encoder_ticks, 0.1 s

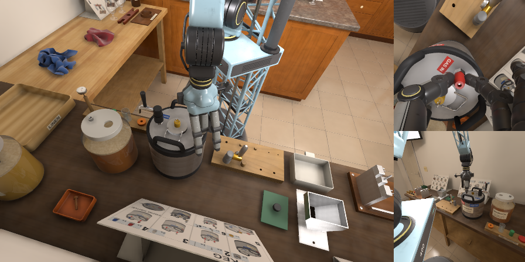R joints -29 24 24 117 -14 41 -22, 431 421 245, 0 1 -100, 13 99 1, 14, tips 0 -20 175, 30 99 175, 0 18 177, -30 98 175. Torso joints 559. Base. Camera 665 782 763, -34 -51 -79, -88 47 7
1722,2320,2317,3383,1894,2517,1803,14,0,-20,175,30,99,175,0,18,177,-30,98,175,559,0,0,2048

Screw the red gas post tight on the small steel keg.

1690,2313,2276,3384,1919,2513,1950,0,0,-17,174,30,99,175,0,13,176,-30,100,174,559,0,0,2048
